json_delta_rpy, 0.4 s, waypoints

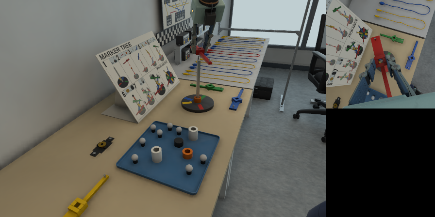R 596 -263 258, 31 -30 -91, -70 -71 0, 32. Base. Camera 188 477 491, 54 -66 -51, -79 -61 -5

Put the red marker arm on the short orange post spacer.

{"arm": {"position": {"x": 1.1, "y": 1.7, "z": -128.9}, "rotation": {"roll": 0.2, "pitch": 1.0, "yaw": 0.0}, "grip": 0.15}, "base": {"forward": -0.1, "left": -0.3, "turn_left": 0.0}}
